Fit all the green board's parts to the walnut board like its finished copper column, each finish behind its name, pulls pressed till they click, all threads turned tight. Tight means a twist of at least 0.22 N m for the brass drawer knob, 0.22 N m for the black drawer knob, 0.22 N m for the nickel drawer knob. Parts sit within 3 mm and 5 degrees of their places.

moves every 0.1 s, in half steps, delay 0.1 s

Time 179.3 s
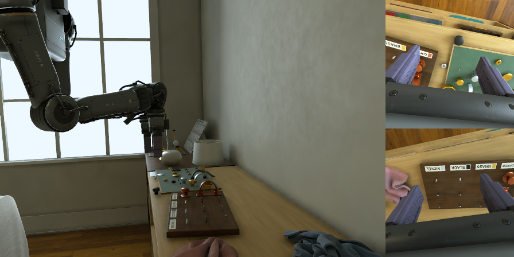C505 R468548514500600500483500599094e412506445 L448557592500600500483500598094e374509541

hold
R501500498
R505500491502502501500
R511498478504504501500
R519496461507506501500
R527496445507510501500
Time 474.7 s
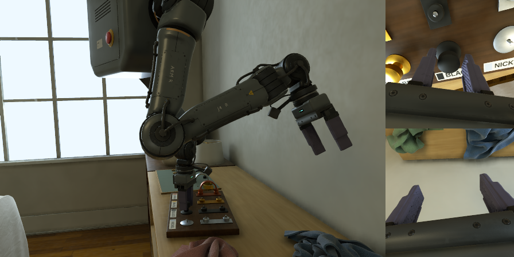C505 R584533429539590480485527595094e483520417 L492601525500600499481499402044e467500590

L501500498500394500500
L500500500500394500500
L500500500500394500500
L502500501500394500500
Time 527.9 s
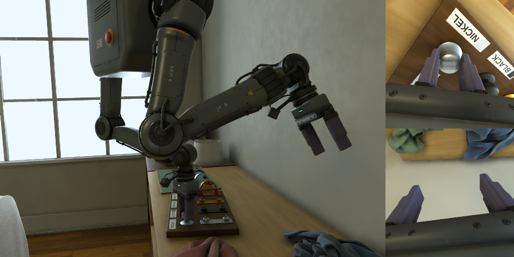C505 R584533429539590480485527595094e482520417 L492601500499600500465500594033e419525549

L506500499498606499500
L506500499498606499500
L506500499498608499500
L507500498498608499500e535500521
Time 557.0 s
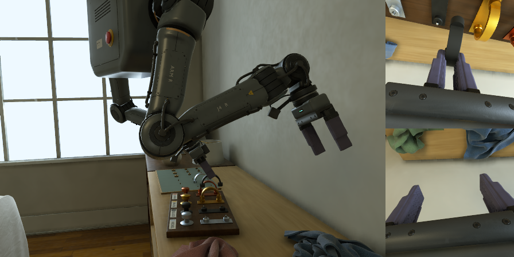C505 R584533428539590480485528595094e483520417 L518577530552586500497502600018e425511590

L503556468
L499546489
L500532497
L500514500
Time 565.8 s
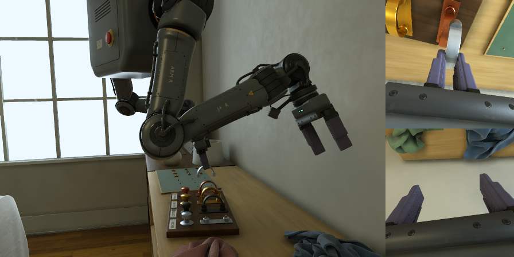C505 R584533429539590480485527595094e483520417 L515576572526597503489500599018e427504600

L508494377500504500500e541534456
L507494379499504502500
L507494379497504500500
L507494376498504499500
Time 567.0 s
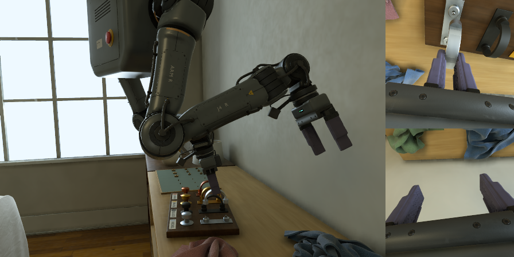C505 R584533428539590480485527595094e483520417 L519584501526597501496500600018e455518567

L500534500
L500518503
hold
hold
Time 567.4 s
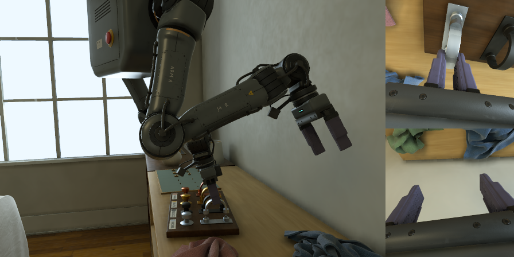C505 R584533429539590480485527595094e483520417 L519589501526597500497501600018e457516569

hold
L500500500
L500504500502500501500
L500508500502498504500
L500510497
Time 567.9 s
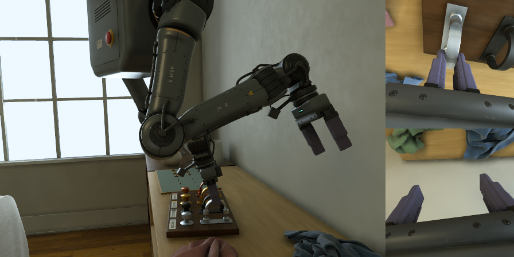C505 R584533429539590480485527595094e483520417 L519590501525597501496500600018e457517568

L500510500
L499510502
L499510502
L500510500
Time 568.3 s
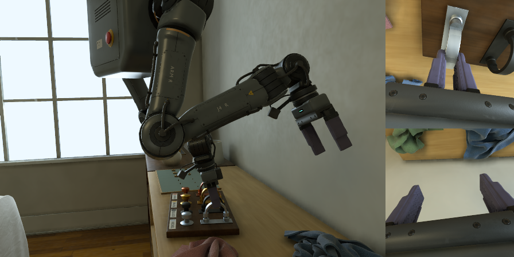C505 R584533429539590480485527595094e483520417 L519592501525597501496500600018e458516568

L500512500
L500510500
L500514500
hold
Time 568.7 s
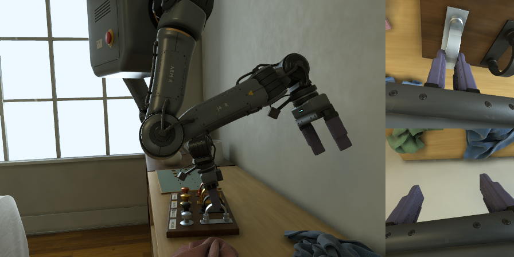C505 R584533429539590480485527595094e483520417 L519593501525597501496500600018e458516568

L500514500
hold
L501498498500500500500
hold
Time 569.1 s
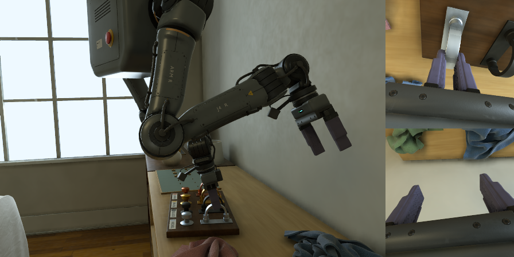C505 R584533429539590480485527595094e483520417 L519593501525597501496500600018e458516569

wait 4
L501500498500500500512
hold
hold
hold
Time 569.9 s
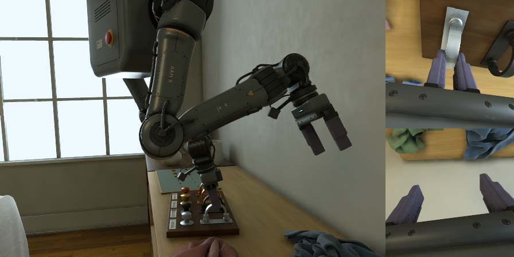C505 R584533429539590480485527595094e483520417 L519593501525597501496500600018e458516569

hold
hold
hold
hold
hold
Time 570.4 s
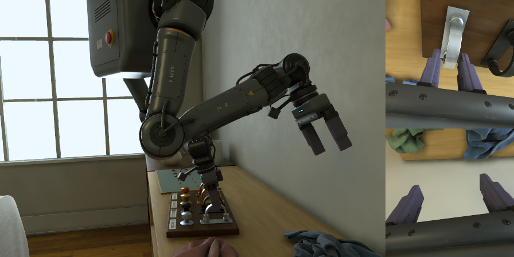C505 R584533428539590480485527595094e483520417 L519593501525597501496500600030e458516569

L499482502
L499462502499498502500
L496452505497486503500
L494452511493470505540
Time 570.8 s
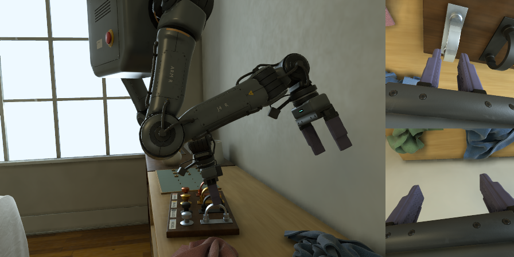C505 R584533429539590480485527595094e483520417 L519586502524597501492501600030e453519566

L490462518489450507540
L488474524487436510540
L487482525487430510540
L487482525488428508540
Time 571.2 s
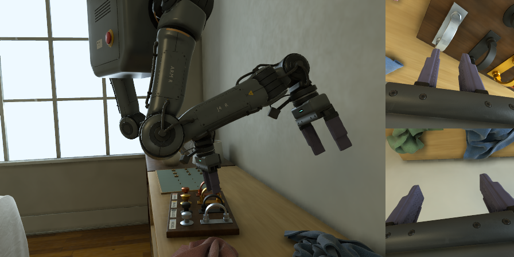C505 R584533428539590480485527595094e483520417 L516579506517598500449509585048e437525551

L487482528490426510540
L487480528491426511532
L487480525492428509500e472498449
L487482525495428509500
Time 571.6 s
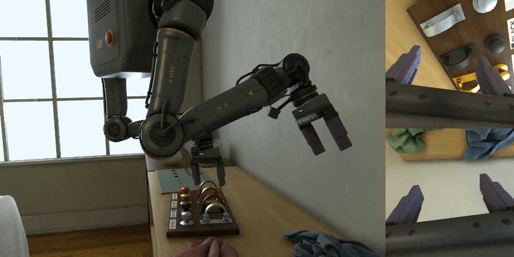C505 R584533428539590480485527595094e483520417 L513575512509600500411509544094e427526538

L488482527497430510500
L488482524497436510500
L490486518496446507500
L492488516499456504500
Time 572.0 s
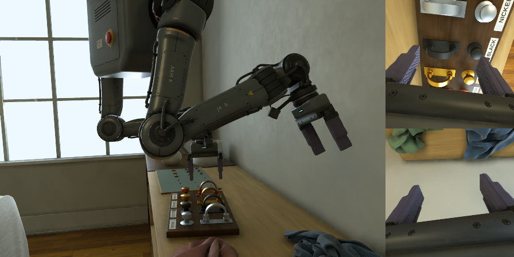C505 R584533428539590480485527595094e483520417 L511571517502600499400502496094e424525532

L494492513502468504500
L496496507502480504500
L500498503
L500498500500498500500
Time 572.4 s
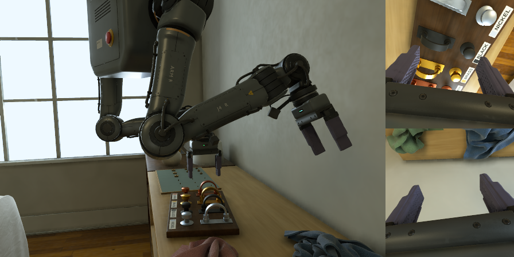C505 R584533428539590480485527595094e483520417 L510570519500600500402500479094e424525532

hold
hold
hold
hold
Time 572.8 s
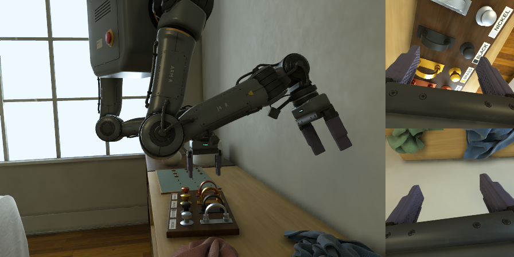C505 R584533428539590480485527595094e483520417 L510570519500600500402500478094e424525532

hold
hold
hold
hold
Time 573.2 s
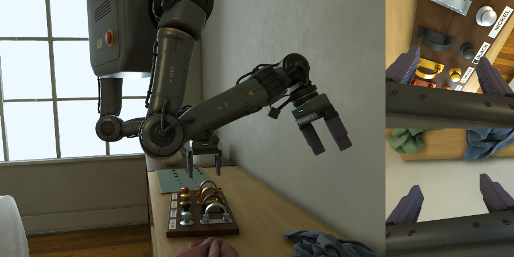C505 R584533428539590480485527595094e483520417 L510570519500600500402500479094e424525532

done
